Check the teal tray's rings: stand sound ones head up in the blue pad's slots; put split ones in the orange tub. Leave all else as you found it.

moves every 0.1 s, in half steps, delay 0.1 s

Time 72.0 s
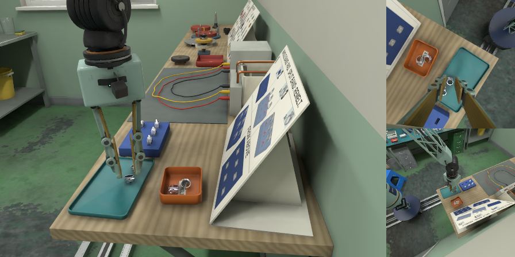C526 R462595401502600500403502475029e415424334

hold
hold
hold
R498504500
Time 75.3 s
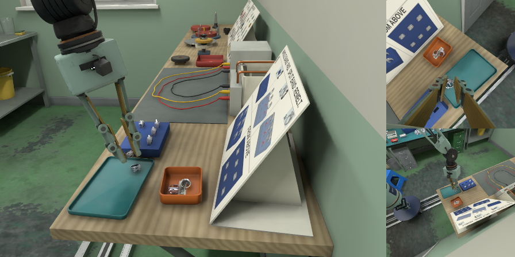C526 R461587408528596497416523452024e403420337

R495488547486478467500
R495490549487478469500
R493494549485478469500
R495498545484478467500
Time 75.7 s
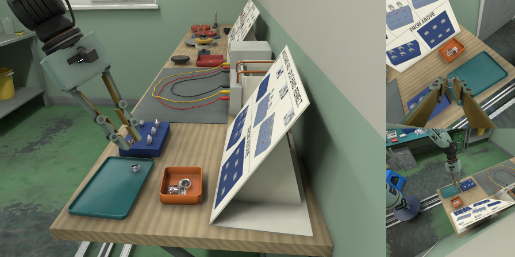C526 R460585419549587494433533434024e390426348

R495498547484478467500
R493498547482480468500
R493498549480480468500
R495500549480480468500
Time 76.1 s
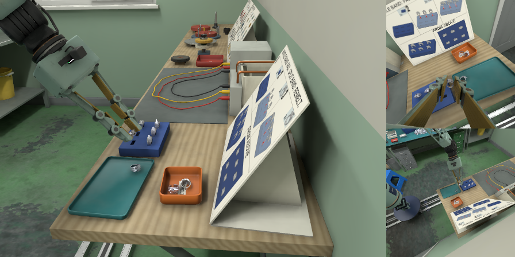C526 R458584429567574492451535421024e381435358

R495500547480482468500
R493502547478482468500
R493504547478484468500
R493504547477484468500
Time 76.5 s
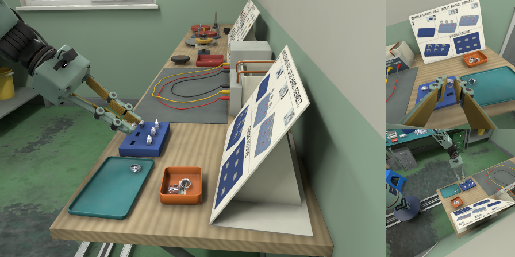C526 R457585437579560490466531411024e376445366

R495506547477486468500
R493508545477486468500
R495514543477488468500
R494518541475488469500
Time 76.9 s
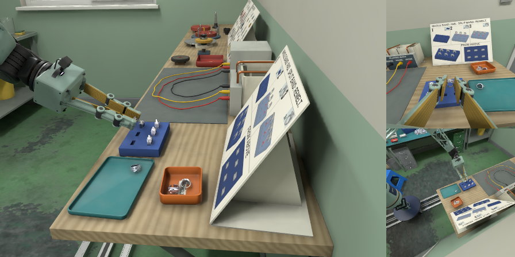C526 R456586446590542489479519404024e369461376

R496526537473488469500
R497532528475490469500
R498534518479492474500
R497528506486494479500
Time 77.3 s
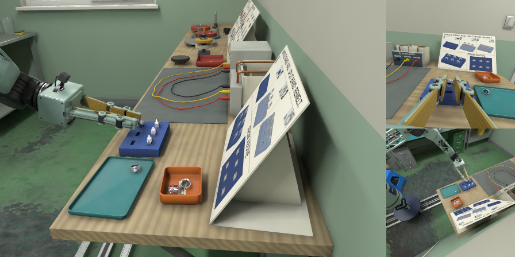C526 R455591453597522488486504401024e365482384

R498516500493496489500
R500506500
hold
hold
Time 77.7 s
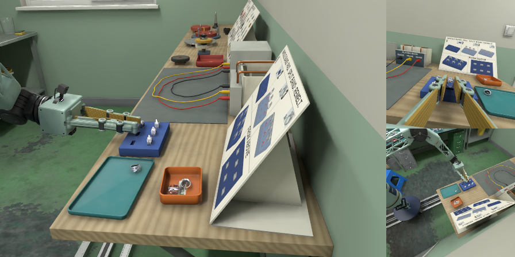C526 R455594454598515489489500401024e364492387

R502502500
R502504498
R502506498
R500506500
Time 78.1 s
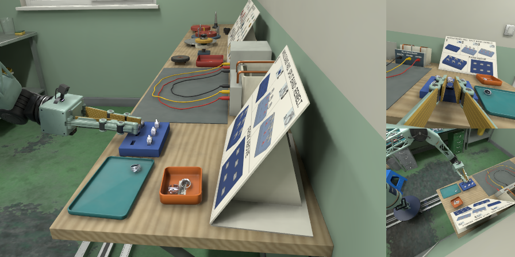C526 R456595453598515489489500401024e364492387

R500508500
R500508500
R500508500500498500500
R500506500
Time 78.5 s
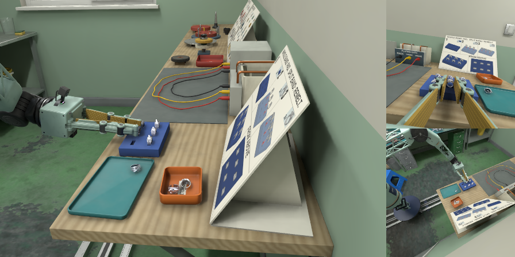C526 R456597453598515489489500401024e364494387

R500504500
hold
hold
hold
hold
